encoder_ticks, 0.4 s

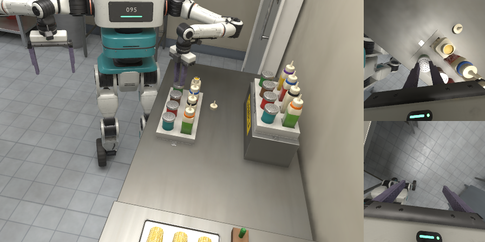R joints 108 76 -89 119 -77 103 -135, 359 -345 1057, 0 0 -100, 0 -100 0, 128. L joints 78 54 -77 128 -93 97 11, 351 204 956, 0 0 -100, 88 48 1, 32. Torso joints 388. Base. Camera 1521 -191 1780, -71 26 -66, 26 96 11
3271,2910,1035,3404,1170,3225,512,128,2940,2667,1175,3505,988,3154,2173,32,388,0,0,2048

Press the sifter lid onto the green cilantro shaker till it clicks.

3271,2904,1035,3399,1170,3226,512,128,2922,2669,1162,3499,964,3138,2165,32,387,0,0,2048
